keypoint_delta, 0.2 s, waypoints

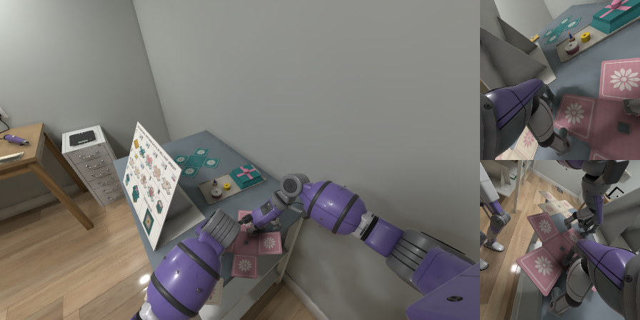R 87 572 338, 11 99 2, -97 11 -21, 33, tips 16 13 109, 15 80 110, 6 43 74, -10 40 66. L -82 572 299, 8 99 -9, 64 -12 -76, 33, tips 15 -14 110, 15 -81 110, 6 -44 75, -10 -41 66. Base. Camera 576, 0 60 80, 100 0 0

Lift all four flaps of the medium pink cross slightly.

R498505499509499501499502499t500500500i498509503m500500500r500500500 L507501500503499496497500503t500500500i500500501m500501499r500500501
